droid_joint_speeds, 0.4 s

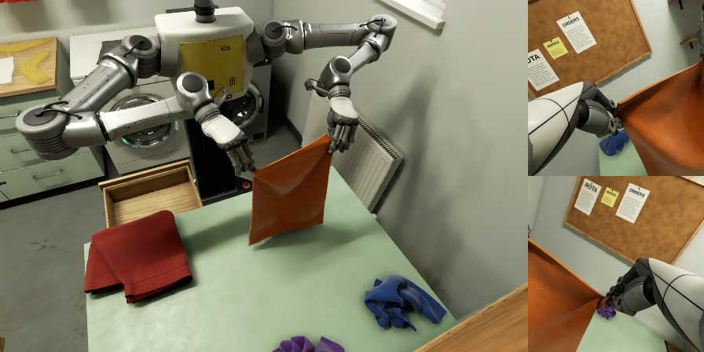R joints 74 58 -69 140 26 -79 95, 586 -52 1202, 38 24 -89, 89 16 42, 0, tips 18 47 133, 27 57 137, 6 46 131, -11 51 131. L joints 60 87 -66 141 23 -50 91, 586 219 1177, 38 -24 -89, -90 15 -42, 0, tips 19 -51 133, 27 -60 137, 5 -41 130, -11 -51 132. Torso joints 785. Base. Camera 1065 -231 1748, -59 29 -75, 39 92 5

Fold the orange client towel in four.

[-0.01, 0.00, 0.00, -0.01, -0.01, 0.01, 0.00, 1.00, 0.000, 0.000, 0.000, 0.000, 0.000, 0.000, 0.000, 0.000, 0.000, 0.000, 0.000, 0.000, -0.01, -0.01, 0.00, -0.01, -0.01, 0.00, 0.00, 1.00, 0.000, 0.000, 0.000, 0.000, 0.000, 0.000, 0.000, 0.000, 0.000, 0.000, 0.000, 0.000, 0.000, 0.000, 0.000, 0.000]
